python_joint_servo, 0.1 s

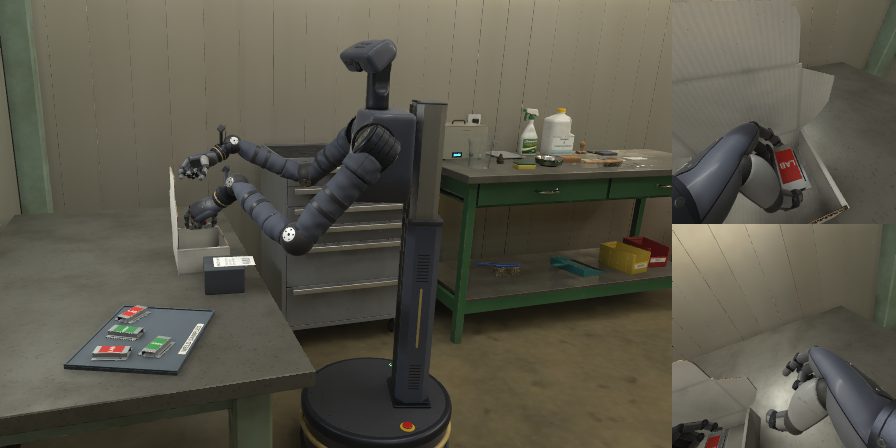R joints 39 35 -12 80 74 -61 31, 676 -253 224, 13 81 -57, 99 -15 0, 36, tips 15 12 125, 15 82 125, 6 44 75, -10 40 66, -21 39 60. L joints 38 7 -46 92 9 -71 78, 609 -53 105, 16 -52 -84, -96 -29 0, 42, tips 15 -8 124, 15 -86 125, 6 -45 62, -10 -43 56, -22 -42 51. Torso joints 660. Base. Camera 248 1751 632, -5 -96 -27, -100 4 3
right.servo_j([0.686, 0.614, -0.210, 1.391, 1.287, -1.065, 0.537])
right.gripper.move(0.036)
right.move_thumb(0.015, 0.012, 0.125)
right.move_index(0.015, 0.082, 0.125)
right.move_middle(0.006, 0.044, 0.075)
right.move_ring(-0.010, 0.040, 0.066)
right.move_little(-0.021, 0.039, 0.060)
left.servo_j([0.655, 0.120, -0.802, 1.604, 0.150, -1.240, 1.370])
left.gripper.move(0.042)
left.move_thumb(0.015, -0.008, 0.124)
left.move_index(0.015, -0.086, 0.125)
left.move_middle(0.006, -0.045, 0.062)
left.move_ring(-0.010, -0.043, 0.056)
left.move_little(-0.022, -0.042, 0.051)
torso.move(0.660)
base.move(0.000, 0.000, 0.000)

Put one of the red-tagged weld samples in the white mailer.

right.servo_j([0.686, 0.615, -0.210, 1.392, 1.287, -1.065, 0.537])
right.move_thumb(0.015, 0.011, 0.124)
right.move_little(-0.021, 0.039, 0.059)
left.servo_j([0.627, 0.087, -0.820, 1.494, 0.101, -1.131, 1.381])
left.gripper.move(0.027)
left.move_thumb(0.016, -0.027, 0.122)
left.move_index(0.016, -0.068, 0.124)
left.move_middle(0.006, -0.044, 0.063)
left.move_ring(-0.010, -0.044, 0.056)
